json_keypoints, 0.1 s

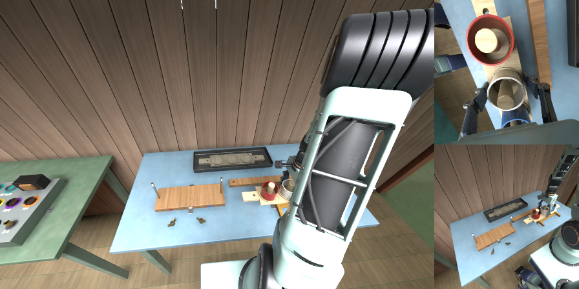R 344 -212 107, 0 -1 -100, 100 1 0, 85. Base. Camera 4 128 718, 74 -6 -67, -8 -100 0
{"arm": {"points": [344.6, -210.8, 227.5, 291.8, -212.6, 107.6, 396.9, -211.2, 107.4]}, "base": [0.0, 0.0, 0.000]}

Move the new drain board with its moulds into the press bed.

{"arm": {"points": [351.3, -166.5, 256.5, 303.1, -167.6, 136.6, 398.9, -166.1, 136.4]}, "base": [-0.1, 0.0, 0.000]}
